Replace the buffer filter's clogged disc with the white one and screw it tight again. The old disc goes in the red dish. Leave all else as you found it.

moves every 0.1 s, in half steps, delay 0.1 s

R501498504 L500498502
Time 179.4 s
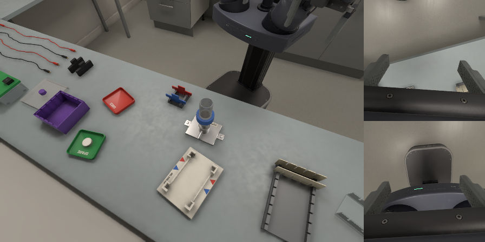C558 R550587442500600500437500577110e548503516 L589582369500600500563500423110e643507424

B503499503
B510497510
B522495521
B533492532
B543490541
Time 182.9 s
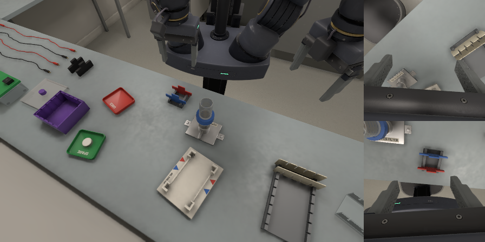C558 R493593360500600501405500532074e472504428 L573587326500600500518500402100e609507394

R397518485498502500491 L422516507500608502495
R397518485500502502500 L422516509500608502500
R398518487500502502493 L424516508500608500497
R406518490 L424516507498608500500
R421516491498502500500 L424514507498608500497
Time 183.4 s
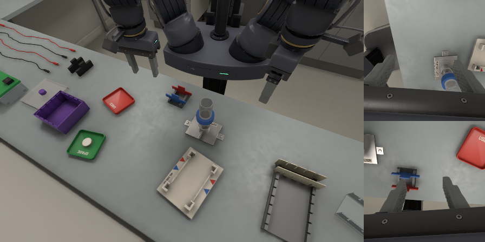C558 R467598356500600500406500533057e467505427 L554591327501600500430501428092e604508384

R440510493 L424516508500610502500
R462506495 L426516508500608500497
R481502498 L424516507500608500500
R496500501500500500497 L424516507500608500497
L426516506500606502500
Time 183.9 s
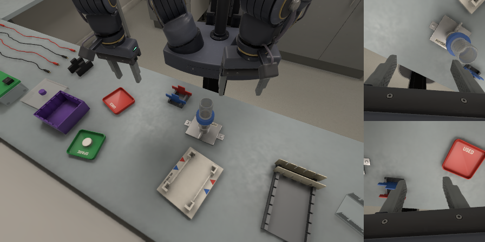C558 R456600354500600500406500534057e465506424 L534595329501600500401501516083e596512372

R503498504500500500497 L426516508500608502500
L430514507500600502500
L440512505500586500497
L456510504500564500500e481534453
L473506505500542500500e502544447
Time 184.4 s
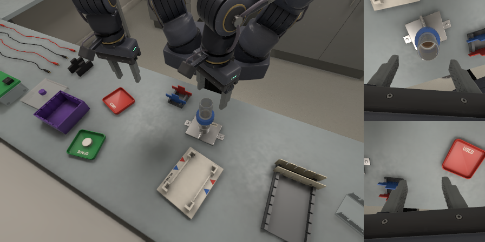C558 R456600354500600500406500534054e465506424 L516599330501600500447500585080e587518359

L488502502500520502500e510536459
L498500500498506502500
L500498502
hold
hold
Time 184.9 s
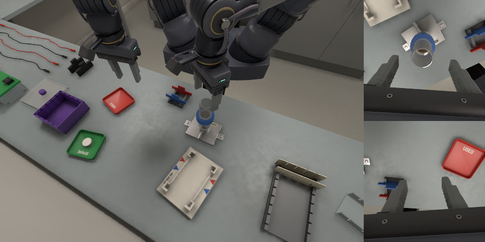C558 R456600354500600500406500534054e465506424 L514600330500600500459500591080e587524352

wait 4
R502498502 L503498504
hold
hold
hold
L502514500500500500494
L504532497500500500490
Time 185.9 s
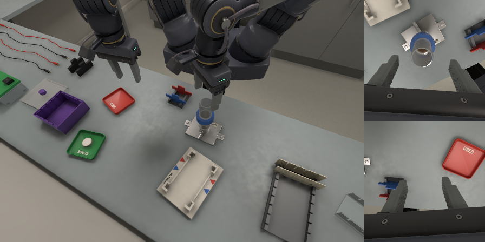C558 R456600354500600500406500534054e465506424 L514600330500600500459500591080e587524353

L504558497
L502572498
L500580502
L500574502500500500500
L502554502
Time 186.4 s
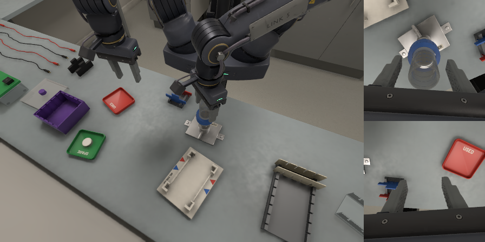C558 R456600354500600500406500534054e465506424 L514617329500600500459500591070e585529348

L502536502
L502516502
L500506502
hold
L500498502500500500460
L500498502500500500460
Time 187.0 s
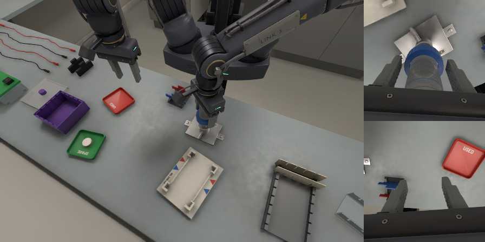C558 R456600354500600500406500534054e465506424 L514624329500600500459500591070e584532345

L500498502500500500460
hold
L502498502500500500460
L501498504500500500490
L501498504500500500490
L501498504500500500490
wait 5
L500498502500484500500
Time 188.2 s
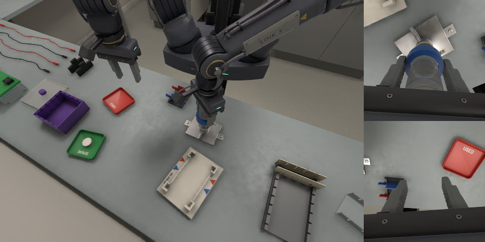C558 R456600354500600500406500534054e465506424 L514624329500600500459500591056e584532345

L500498502500466500500
L500498502500444500500
L500498502500432500500
L501498504500416500500
L501498504500406500500
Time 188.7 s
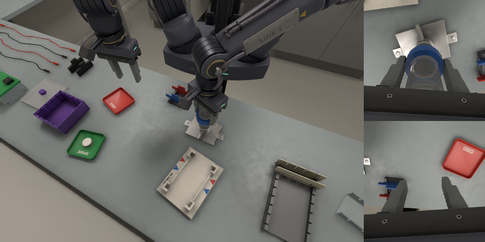C558 R456600354500600500406500534054e465506424 L514623329500600500431500573056e582530347

L501498504500394500500
L501498504500388500500
L501498504500382500500
L501498504500380500500
L499498504500380500500
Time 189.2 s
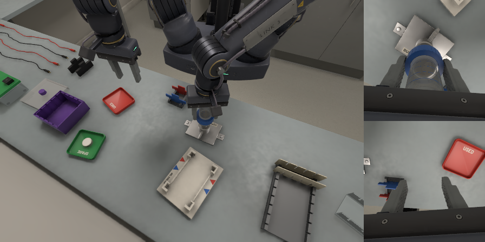C558 R456600354500600500406500534054e465506424 L514623329500600500401500489056e578525352

L499498504500380500500
L499498504500382500500
L498498502500382500500
L498498502500380500500
L498498502500380500500
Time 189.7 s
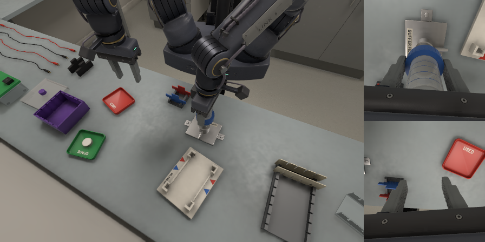C558 R456600354500600500406500534054e465506424 L515623329500600500459500409056e572520358

L498498502500382500500
L498498502500380500500
L498498502500382500500
L498498502500382500500
L498498502500382500500
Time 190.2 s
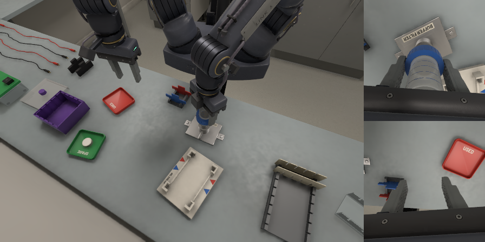C558 R456600354500600500406500534054e465506424 L515623329500600500559500419056e566517365

L498498502500380500500
L498498502500382500500
L500498500500380500500
L500498500500380500500
L500498500500382500500
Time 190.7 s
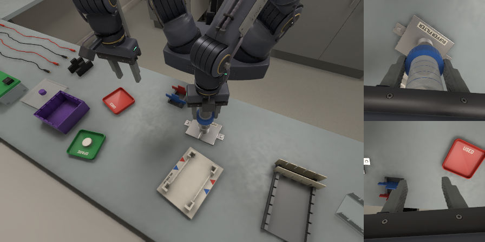C558 R456600354500600500406500534054e465506424 L514623330500600500599500510056e558515372

L500498502500382500500
L500498502500382500500
L500498502500382500500
L500498502500382500500
L500498502500384500500
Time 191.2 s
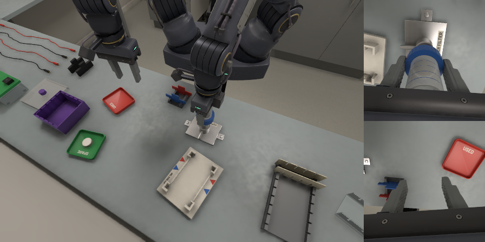C558 R456600354500600500406500534054e465506424 L514623329500600500541500591056e550515379

L500498502500382500500
L500498502500392500500
L500498502500406500500
L500498502500444500500
L500498502500478500500
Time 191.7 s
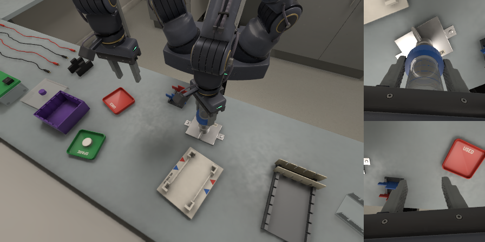C558 R456600354500600500406500534054e465506424 L514623329500600500448500586056e540518387

hold
hold
L501498504500502500510
hold
hold
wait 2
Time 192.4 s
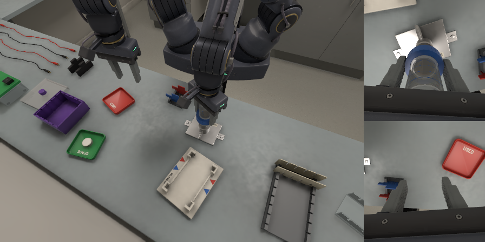C558 R456600354500600500406500534054e465506424 L514623329500600500440500580056e539518388

hold
R502498502 L502500500500508500500
L502498500500538500500
L502498502500572500500
L504498501500600500500
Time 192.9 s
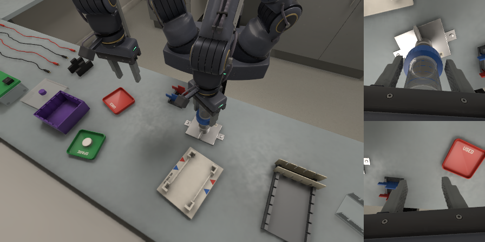C558 R456600354500600500406500534054e465506424 L514623329500600500448500585066e540518387

L504500501500612500500
L502500502500616500500
L502498502500620500500
L502498502500618500500
L502498500500618500500
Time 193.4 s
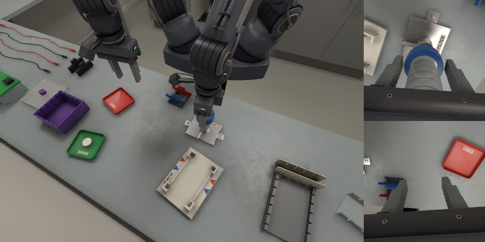C558 R456600354500600500406500534054e465506424 L514623330500600500540500592066e549515380

L500500502502620500500
L500498502502618500500
L502498502500618500500
L502498502500618502500
L502500502500618502500
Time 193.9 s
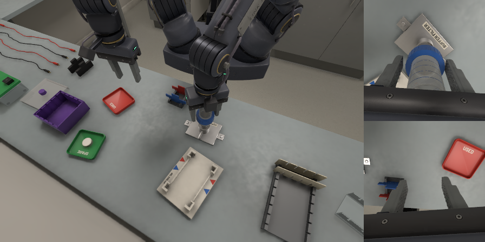C558 R456600354500600500406500534054e465506424 L514623329501600500599499511066e558515372

L500500502500616500500
L500498502500620500500
L500498502500618500500
L502498500500620500500
L502500502500616500500
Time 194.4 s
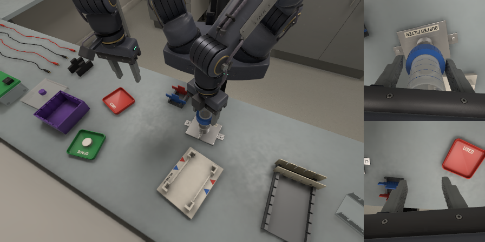C558 R456600354500600500406500534054e465506424 L514623329500600500560500420066e566517365

L502498502500616500500
L502500502500618500500
L500500502500618500500
L500500502500620500500
L502498502500620500500
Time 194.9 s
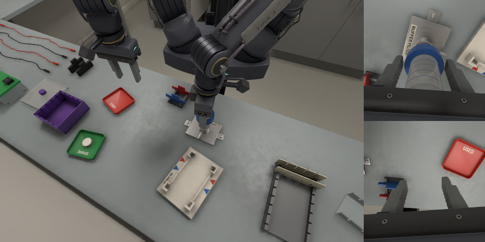C558 R456600354500600500406500534054e465506424 L514623329500600500462500408066e573520358

L502498502500618500500
L500498502500616500500
L500500502500616500500
L500500502500620500500
L502498502500620502500
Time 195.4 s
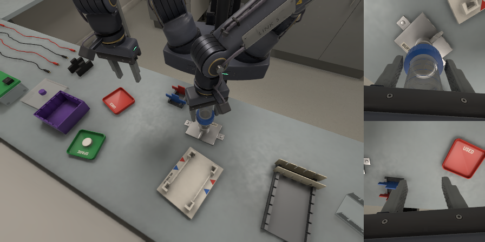C558 R456600354500600500406500534054e465506424 L514623329500600500403500476066e578525352

L502498502500618502500
L502500502500618500500
L500500502500608500500
L500498502500594500500
L500498502500558500500
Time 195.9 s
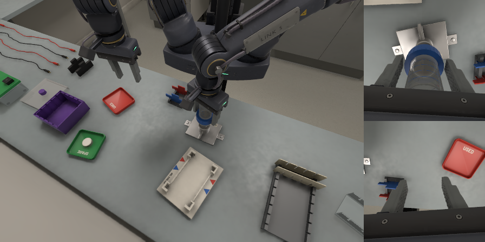C558 R456600354500600500406500534054e465506424 L514623329500600500437500578066e583530346

hold
hold
L502500502500500500460
L502500502500500500460
L502498502500500500460
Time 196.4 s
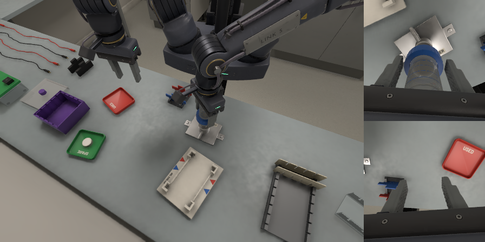C558 R456600354500600500406500534054e465506424 L514623330500600500459500591066e584532345

L500498502500498500460
L500498502500494500490
L500498502500464500490
L500498502500428500490
L500498502500398500500
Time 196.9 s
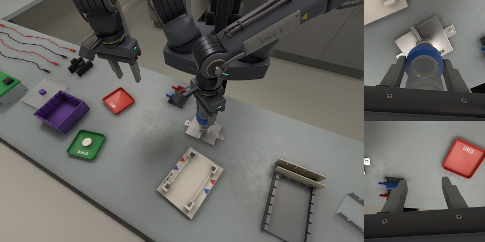C558 R456600354500600500406500534054e465506424 L514623329500600500456500590057e584531345

L500498502500388500500
L500498502500382500500
L500498502500382500500
L500498502500382500500
L500498502500380500500
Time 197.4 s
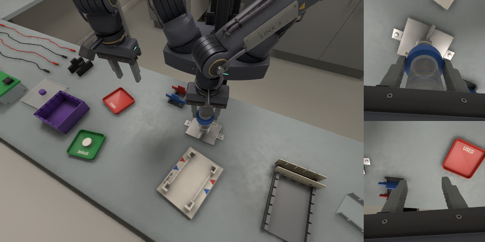C558 R456600354500600500406500534054e465506424 L514623329500600500401500510057e579526351

L500498502500380500500
L500498502500382500500
L498498502500380500500
L498498502500380500500
L498498502500382500500
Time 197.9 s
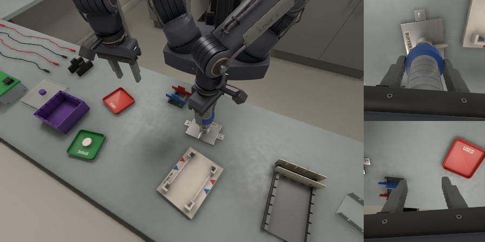C558 R456600354500600500406500534054e465506424 L515623329500600500441500419057e574521357

L498498502500384500500
L498498502500380500500
L498498502500382500500
L500498502500380500500
L500498502500382500500
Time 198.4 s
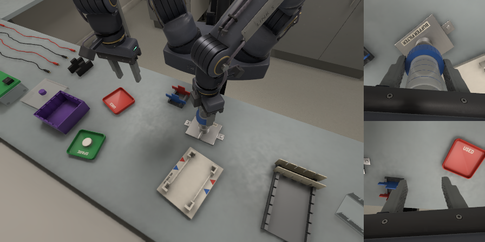C558 R456600354500600500406500534054e465506424 L515623329500600500531500405057e568517363

L500498502500380500500
L500498502500382500500
L500498502500382500500
L500498502500384500500
L500498502500380500500
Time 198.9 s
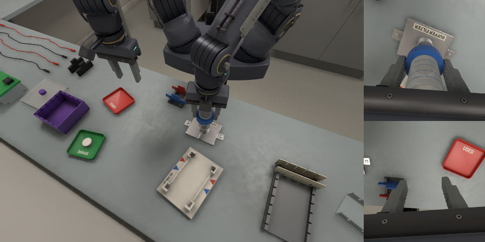C558 R456600354500600500406500534054e465506424 L514623329500600500599500489057e561515370

L500498502500382500500
L500498502500380500500
L500498502500382500500
L500498502500384500500
L500498502500382500500
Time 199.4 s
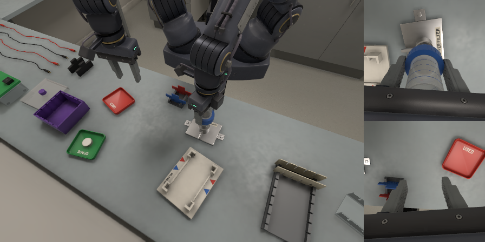C558 R456600354500600500406500534054e465506424 L514623329500600500560500580057e552515378

L500498502500382500500
L500498502500382500500
L500498502500390500500
L500498502500406500500
L500498502500442500500
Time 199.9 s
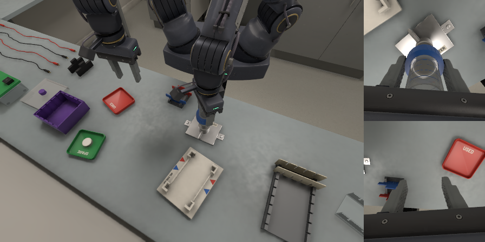C558 R456600354500600500406500534054e465506424 L514623329500600500463500593057e543517385

hold
L500498502500496500500
hold
hold
L500498502500502500510
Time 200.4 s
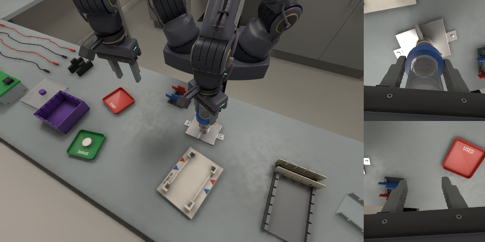C558 R456600354500600500406500534054e465506424 L514623329500600500440500580057e540518387

L500498502500502500509
hold
hold
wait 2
L502500502500506500500
L502500502500536500500
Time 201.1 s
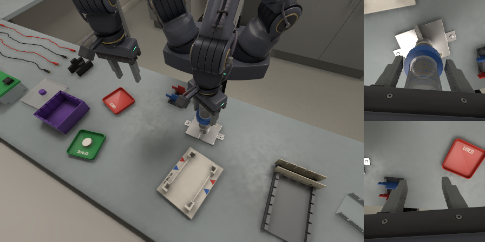C558 R456600354500600500406500534054e465506424 L514622329500600500440500580066e540518387

L502500502500572500500
L504498501500600500500
L502498502500608502500
L502498502500612502500
L502498502500610500500
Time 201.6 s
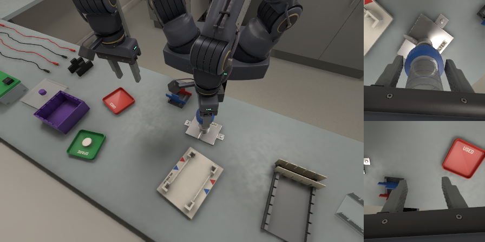C558 R456600354500600500406500534054e465506424 L514623329500600500508500600066e546516382

L502498502500612500500
L500500502500614500500
L502498502500612500500
L502498502500612500500
L502498502500612500500
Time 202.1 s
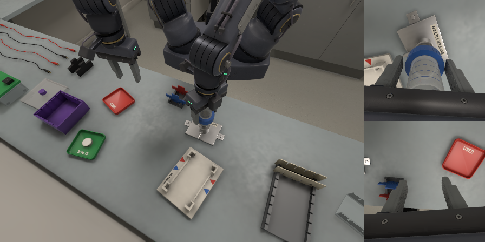C558 R456600354500600500406500534054e465506424 L514623329500600500588500548066e555515375

L500500502500612500500
L500500502500614500500
L500498502500610500500
L502498502500610500500
L502498502500614500500
